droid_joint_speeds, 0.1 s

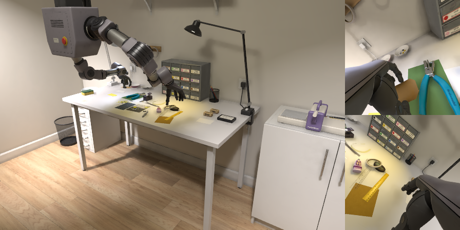R joints -47 71 119 11 -32 61, 350 -444 166, 0 0 -100, 100 0 0, 96, tips 15 -12 123, 26 105 124, 5 106 125, -16 106 122, -40 102 103. L joints 20 -6 70 -19 -55 28, 602 242 85, 2 -6 -100, -94 -35 0, 26, tips 15 -18 108, 23 -75 110, 5 -43 69, -11 -40 62, -27 -38 56. Torso joints 615. Base. Camera -862 -1360 675, 74 56 -37, 60 -80 -1

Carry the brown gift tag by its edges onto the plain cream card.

[-0.01, 0.01, 0.00, -0.02, 0.01, 0.02, 0.00, 0.000, 0.000, 0.000, 0.000, 0.000, 0.000, 0.000, 0.000, 0.000, 0.000, 0.000, 0.000, 0.000, 0.000, 0.000, 0.00, 0.00, 0.00, 0.00, 0.00, 0.00, 0.76, 0.000, 0.000, 0.000, 0.000, 0.000, 0.000, 0.000, 0.000, 0.000, 0.000, 0.000, 0.000, 0.000, 0.000, 0.000, 0.000, -0.003, -0.105, -0.02]
